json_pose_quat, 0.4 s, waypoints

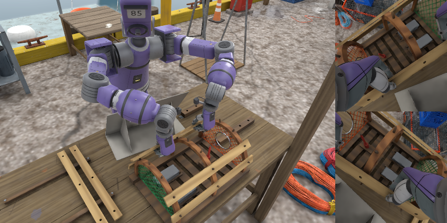R 522 -119 182, -68 -9 -73, 72 12 -68, 3, tips 15 35 125, 22 52 126, 4 53 125, -12 52 122. L 490 88 183, -68 -15 -72, -72 -5 69, 3, tips 15 -38 124, 21 -56 126, 3 -56 125, -13 -54 121. Base. Camera 1137 -460 962, -65 40 -64, 50 86 2
{"right": {"position": [0.522, -0.119, 0.182], "rotation": [0.245, -0.604, -0.707, 0.275], "gripper": 0.003, "thumb": [0.015, 0.035, 0.125], "index": [0.022, 0.052, 0.126], "middle": [0.004, 0.053, 0.125], "ring": [-0.012, 0.052, 0.122]}, "left": {"position": [0.490, 0.088, 0.183], "rotation": [0.303, 0.693, -0.617, -0.218], "gripper": 0.003, "thumb": [0.015, -0.038, 0.124], "index": [0.021, -0.056, 0.126], "middle": [0.003, -0.056, 0.125], "ring": [-0.013, -0.054, 0.121]}, "base": [0.000, 0.000, 0.000]}

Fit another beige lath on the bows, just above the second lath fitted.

{"right": {"position": [0.529, -0.119, 0.176], "gripper": 0.000, "thumb": [0.017, 0.057, 0.116], "index": [0.020, 0.040, 0.121], "middle": [0.004, 0.051, 0.124], "ring": [-0.011, 0.045, 0.119]}, "left": {"position": [0.496, 0.088, 0.177], "rotation": [0.303, 0.694, -0.616, -0.218], "gripper": 0.000, "thumb": [0.017, -0.055, 0.118], "index": [0.020, -0.046, 0.122], "middle": [0.003, -0.053, 0.124], "ring": [-0.012, -0.050, 0.119]}}
